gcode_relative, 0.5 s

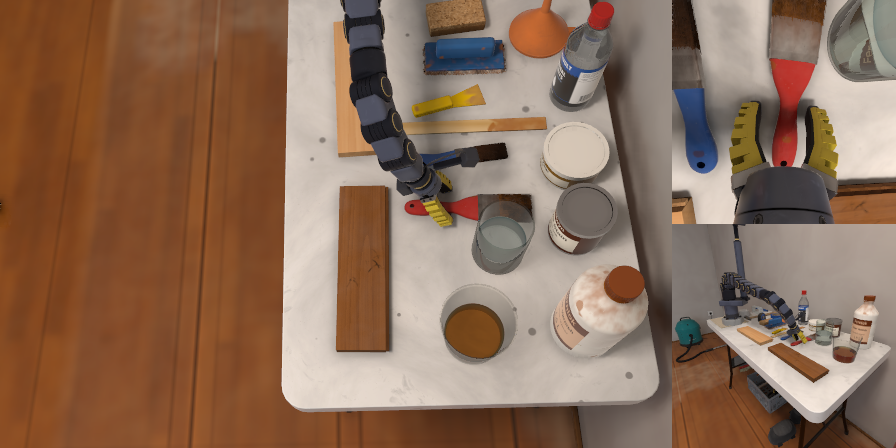R 333 530 761, -26 40 -88, 75 66 8, 47. Camera 758 820 1902, -21 -33 -92, -70 71 -9

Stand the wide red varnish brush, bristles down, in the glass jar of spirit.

G91 G1 X0.1 Y-0.3 Z0.2 A-0.1 B0.1 C0.0 S6.4
